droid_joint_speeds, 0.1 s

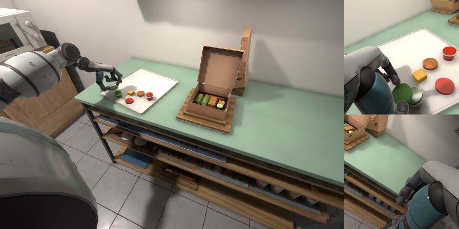R joints 149 81 -97 141 -96 70 -138, 522 -250 292, 1 0 -100, 93 38 1, 22, tips 21 36 153, 30 80 154, 6 79 154. L joints -9 65 49 86 98 -62 -17, 509 786 54, 5 -29 -95, -99 -11 -2, 21, tips 24 -29 133, 25 -86 135, 9 -55 81. Torso joints 365. Base. Head 44 44. Camera 216 57 539, 52 50 -69, 69 -72 0

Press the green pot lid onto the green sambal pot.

[0.00, -0.01, 0.00, 0.00, 0.00, 0.00, 0.01, 0.81, 0.000, 0.000, 0.000, 0.000, 0.000, 0.000, 0.000, 0.000, 0.000, 0.00, -0.04, -0.07, 0.09, -0.05, 0.08, 0.06, 0.85, 0.000, 0.000, 0.000, 0.000, 0.000, 0.000, 0.000, 0.000, 0.000, 0.000, 0.000, 0.000, 0.00, 0.00, 0.00]
